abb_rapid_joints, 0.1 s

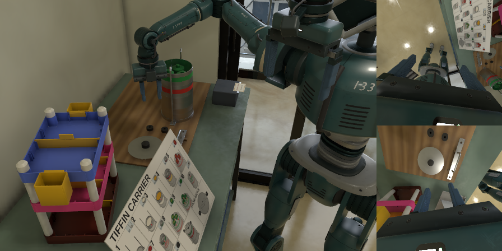R joints 44 111 -55 104 -74 77 -66, 289 -552 266, 3 5 -100, -88 47 0, 44. L joints 153 10 -111 77 -29 100 -120, 352 16 587, 0 0 -100, 0 -100 0, 110. Torso joints 499. Base. Camera 889 318 916, -53 -60 -60, -74 67 -1
T_ROB_R: MoveAbsJ [43.7,111.2,-54.8,103.8,-74.1,76.6,-66.4], vmax, fine, tool0;
T_ROB_R: g_MoveTo 44.0;
T_ROB_L: MoveAbsJ [152.6,10.1,-111.3,77.0,-29.5,100.1,-119.8], vmax, fine, tool0;
T_ROB_L: g_MoveTo 110.0;
Set_torso [499.2];
Set_base [0.0,0.0,0.0];

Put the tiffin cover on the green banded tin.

T_ROB_R: MoveAbsJ [39.5,106.9,-60.4,101.7,-78.9,67.4,-56.5], vmax, fine, tool0;
Set_base [-0.1,-0.1,0.0];
